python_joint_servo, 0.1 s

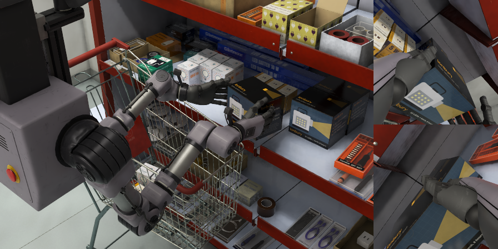R joints 17 -9 103 4 -39 81, 668 -175 536, 72 69 -9, 68 -72 -14, 24, tips 69 88 86, 28 122 114, 5 132 120, -18 123 115, -40 105 100. L joints 36 -17 77 52 -60 37, 665 -83 537, -8 -100 -5, -99 7 15, 30, tips 55 -104 74, 30 -143 97, 5 -154 101, -20 -143 99, -44 -122 85. Torso joints 375. Base. Camera -452 -921 1417, 60 55 -57, 66 -75 -3
right.servo_j([0.290, -0.164, 1.794, 0.074, -0.686, 1.407])
right.gripper.move(0.024)
right.move_thumb(0.069, 0.088, 0.086)
right.move_index(0.028, 0.122, 0.114)
right.move_middle(0.005, 0.132, 0.120)
right.move_ring(-0.018, 0.123, 0.115)
right.move_little(-0.040, 0.105, 0.100)
left.servo_j([0.620, -0.291, 1.338, 0.904, -1.052, 0.644])
left.gripper.move(0.030)
left.move_thumb(0.055, -0.104, 0.074)
left.move_index(0.030, -0.143, 0.097)
left.move_middle(0.005, -0.154, 0.101)
left.move_ring(-0.020, -0.143, 0.099)
left.move_little(-0.044, -0.122, 0.085)
torso.move(0.375)
base.move(0.000, 0.000, 0.000)

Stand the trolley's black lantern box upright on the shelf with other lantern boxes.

right.servo_j([0.279, -0.165, 1.655, 0.053, -0.407, 1.389])
right.gripper.move(0.010)
right.move_index(0.028, 0.118, 0.117)
right.move_middle(0.005, 0.120, 0.126)
right.move_ring(-0.018, 0.119, 0.118)
right.move_little(-0.040, 0.104, 0.100)
left.servo_j([0.643, -0.288, 1.182, 1.094, -0.928, 0.371])
left.gripper.move(0.015)
left.move_index(0.030, -0.142, 0.097)
left.move_middle(0.005, -0.141, 0.114)
left.move_ring(-0.019, -0.139, 0.103)
